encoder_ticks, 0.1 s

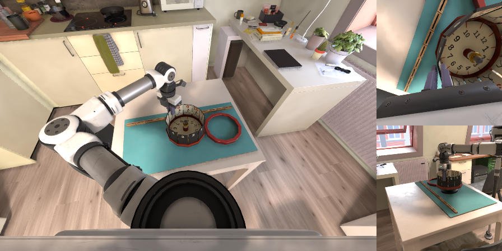R joints -64 89 91 107 91 89 -7, 719 88 889, 0 0 -100, -59 -81 0, 10. Torso joints 644. Base. Head 0 54. Camera 243 0 1425, 59 0 -81, 0 -100 0
1323,3059,3082,3261,3087,3066,1969,10,644,0,0,2048,2048,2664

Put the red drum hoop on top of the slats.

1322,3059,3082,3261,3087,3066,1970,14,644,0,0,2048,2048,2664
